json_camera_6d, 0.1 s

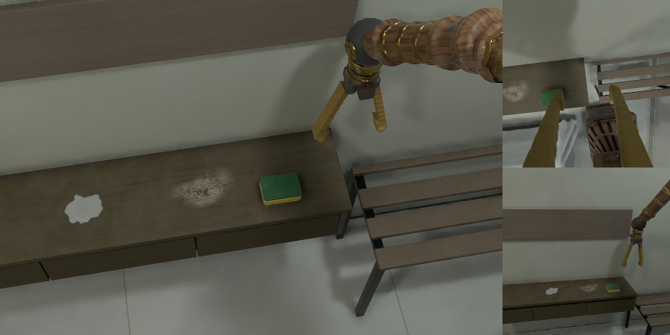R 230 -92 1771, -1 48 88, 98 -17 11, 123. Camera 1686, 2 -48 -87
{"arm": {"position": [0.230, -0.092, 1.771], "rotation": [-0.202, -0.859, 0.471, 0.979, -0.172, 0.108], "gripper": 0.123}}

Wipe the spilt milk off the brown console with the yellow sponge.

{"arm": {"position": [0.189, -0.065, 1.783], "rotation": [-0.194, -0.861, 0.470, 0.981, -0.160, 0.112], "gripper": 0.123}}
